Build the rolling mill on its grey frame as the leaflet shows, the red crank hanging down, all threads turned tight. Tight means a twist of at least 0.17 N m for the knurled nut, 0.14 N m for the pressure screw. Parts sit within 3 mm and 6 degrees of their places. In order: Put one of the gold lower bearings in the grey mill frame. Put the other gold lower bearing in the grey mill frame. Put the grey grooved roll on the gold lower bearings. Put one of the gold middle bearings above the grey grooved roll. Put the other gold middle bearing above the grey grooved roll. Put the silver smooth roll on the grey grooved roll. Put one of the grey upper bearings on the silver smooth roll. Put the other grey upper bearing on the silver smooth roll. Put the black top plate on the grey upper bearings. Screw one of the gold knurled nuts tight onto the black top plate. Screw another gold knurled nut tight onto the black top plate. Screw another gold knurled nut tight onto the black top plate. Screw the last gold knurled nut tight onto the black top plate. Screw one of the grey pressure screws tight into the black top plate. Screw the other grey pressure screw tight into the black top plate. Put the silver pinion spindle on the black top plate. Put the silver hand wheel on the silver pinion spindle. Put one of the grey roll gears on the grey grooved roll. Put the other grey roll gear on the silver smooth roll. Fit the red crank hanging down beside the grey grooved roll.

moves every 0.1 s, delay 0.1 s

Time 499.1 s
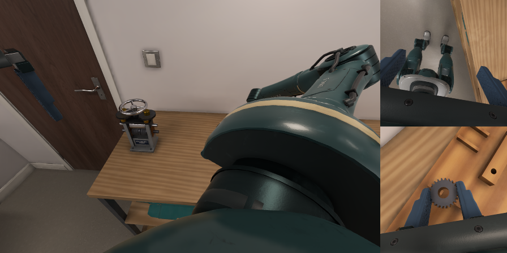C541 R587620403551582526578469445038e582528334 L434534286500600500558500581110e405491219 E446541

R440478487481475497500
R440478487481475498500
R440478488482475499500
R439479487482474500500e491514512
R440478487483474500500
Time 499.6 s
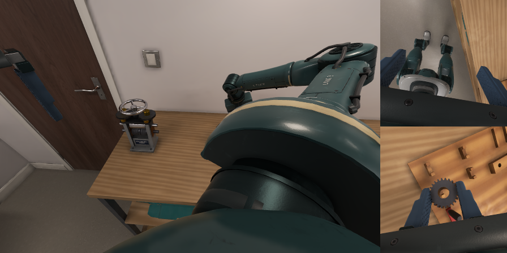C541 R555607396544588519590455499038e579531337 L434534286500600500558500581110e405491219 E446541

R440477488483474500500
R441478488483474499500
R440478488484473500500
R441477488485473501500
R441476487486473502500
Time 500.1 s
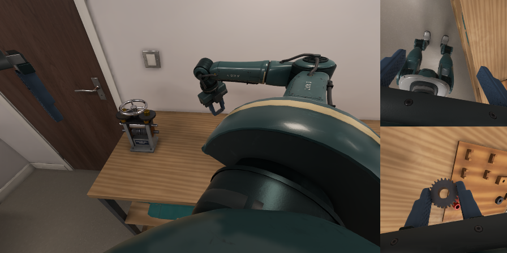C541 R522595389536592511575464555038e566540348 L434534286500600500558500581110e404491219 E446541

R441477488486473502500
R442478488487473502500
R446479489488475503500e458499516 Le501500500
R450480489489477503500e462487513
R454480490490478503500e463483509 Le500501500
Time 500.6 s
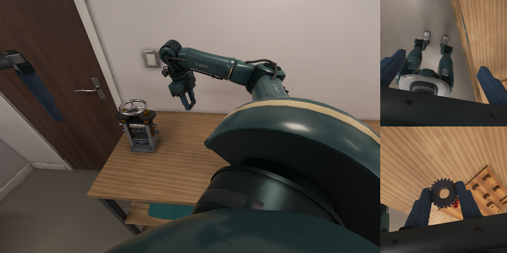C541 R491582383529596504539484591038e544542358 L434534286500600500558500581110e405491219 E446541

R455482491491479503500e463483506
R462485493492482502500e467485504
R473489494494487502500
R485494496497493501500
hold
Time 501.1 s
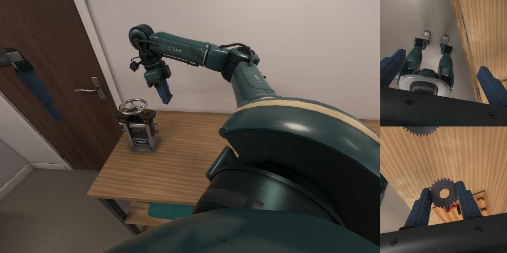C541 R472574379525597498508500600038e529535360 L434534286500600500558500581110e405491219 E446541

hold
hold
hold
R500499500 B502501500
B509506500
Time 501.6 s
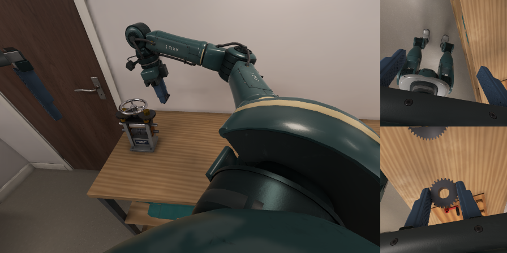C541 R471574379525597498507500600038e528535360 L434534286500600500558500581110e404491219 E446541

B520513500
B531519501
B539524501
B546529501
B550532501
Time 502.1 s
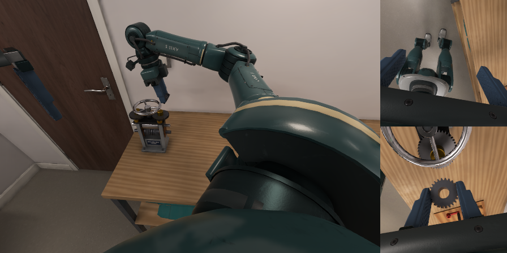C541 R471574379525597498507500600038e528535360 L434534286500600500558500581110e404491219 E446541

B553534501
R499500500 B554534501
B553533501
B550531501
B544527501
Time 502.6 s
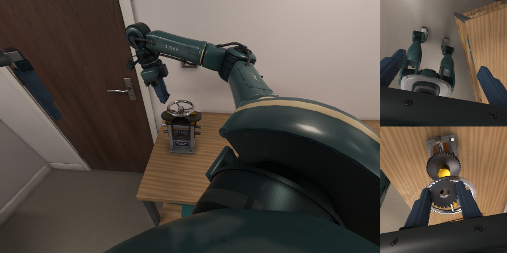C541 R471574379525597498507500600038e529535360 L434534286500600500558500581110e405491219 E446541

B537523500
B528518500
B518512500
B508505500
hold
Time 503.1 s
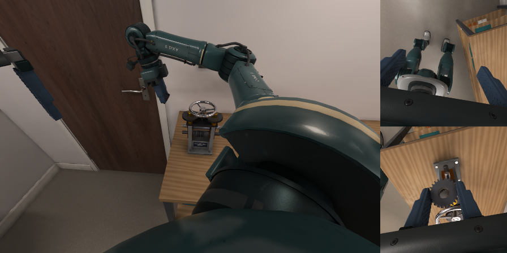C541 R471574379525597498507500600038e529535360 L434534286501600500558500581110e405491219 E446541

hold
hold
hold
hold
hold
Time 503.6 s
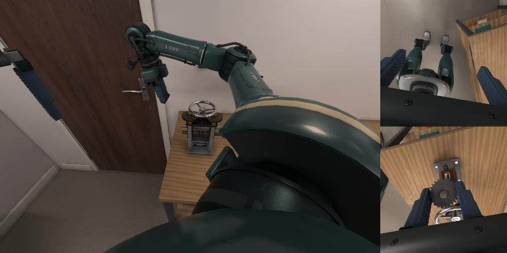C541 R471574379525597498507500600038e529535360 L434534286500600500558500581110e405491219 E446541

hold
R501505500500500498500
R501512500500500496500
R502521500499500492500e491498500
R502529500499500489500e485494500
R503535499499500487500e479495500
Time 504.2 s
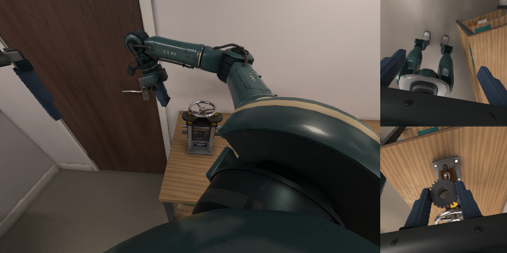C541 R472581379534594498508500600038e525534360 L434534286500600500558500581110e405491219 E446541

R503540499499500485500e476497498
R504541500499500484500e469498497
R503540500499500485500e466504496
R503540500499500485500e465513494
R504541499499500485500e466524493 Le499502500
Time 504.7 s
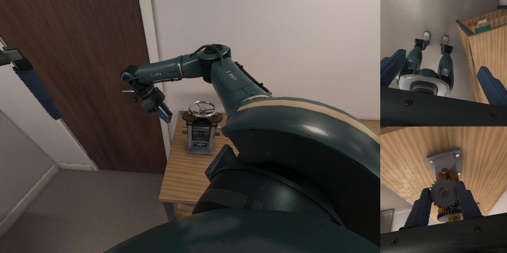C541 R474602379559581495508500600038e508537358 L434534286500600500558500581110e405491219 E446541

R506535499499500487500
R509529499500500489500
R511520499500500492500
R511511499500500495500
R509505499
